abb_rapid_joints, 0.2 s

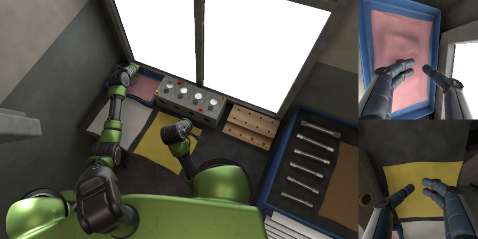R joints -21 -3 137 -34 -105 -142, 416 -160 92, 1 0 -100, -82 58 -1, 15, tips 0 -16 146, 12 16 146, -12 16 147. L joints -12 41 57 19 -40 142, 832 46 57, 41 1 -91, 73 -60 32, 15, tips 0 17 145, 12 -15 146, -12 -16 147. Torso joints 539. Base. Camera -48 -148 1247, 44 0 -90, -15 -99 -7
T_ROB_R: MoveAbsJ [-20.6,-2.6,136.8,-33.8,-105.4,-141.7], vmax, fine, tool0;
T_ROB_R: g_MoveTo 15.1;
T_ROB_R: Set_thumb [0.0,-16.2,145.6];
T_ROB_R: Set_index [11.5,16.0,146.3];
T_ROB_R: Set_middle [-11.5,15.9,146.9];
T_ROB_L: MoveAbsJ [-12.4,41.4,57.3,18.6,-40.2,142.2], vmax, fine, tool0;
T_ROB_L: g_MoveTo 15.4;
T_ROB_L: Set_thumb [0.0,17.0,145.3];
T_ROB_L: Set_index [11.5,-15.2,146.4];
T_ROB_L: Set_middle [-11.5,-15.9,147.1];
Set_torso [538.8];
Set_base [0.0,0.0,0.0];

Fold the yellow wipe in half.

T_ROB_R: g_MoveTo 15.2;
T_ROB_R: Set_thumb [0.0,-16.6,146.1];
T_ROB_R: Set_index [11.5,16.8,146.5];
T_ROB_L: MoveAbsJ [-11.4,39.9,66.4,17.2,-47.7,144.3], vmax, fine, tool0;
T_ROB_L: g_MoveTo 15.9;
T_ROB_L: Set_thumb [0.0,17.4,145.2];
T_ROB_L: Set_index [11.5,-15.1,146.5];
T_ROB_L: Set_middle [-11.5,-15.6,147.1];
Set_base [0.1,0.0,0.0];
